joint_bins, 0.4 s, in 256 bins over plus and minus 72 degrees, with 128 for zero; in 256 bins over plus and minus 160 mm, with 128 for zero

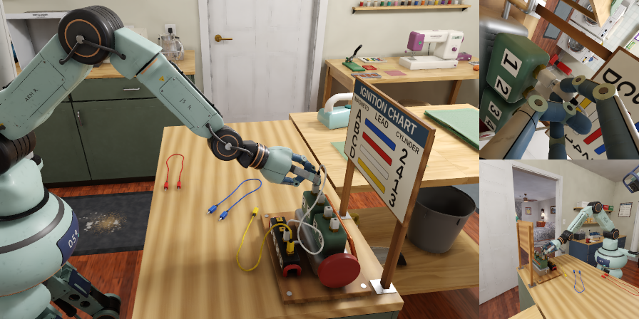R joints 11 36 96 -21 -22 17, 730 -105 1035, 88 -3 -47, 47 -1 88, 18, tips 0 28 103, 11 4 143, -11 2 144. Torso joints 292. Base. Camera 452 -806 1514, 11 86 -50, 99 -13 -1

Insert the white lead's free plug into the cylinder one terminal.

128 126 128 129 130 128 42 128 128 128 128 128 128 128 128 128 128 128 128 128
